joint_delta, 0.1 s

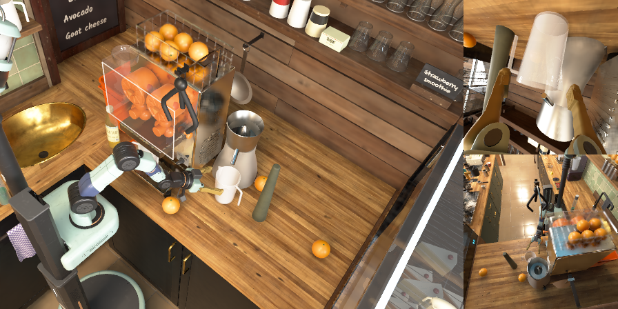R joints 30 36 117 -2 -38 1, 475 -230 1035, 80 -43 -42, 47 88 0, 100. Torso joints 778. Camera -301 -710 2264, 57 32 -76, 61 -78 13

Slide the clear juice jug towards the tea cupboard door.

R491513488525498491500
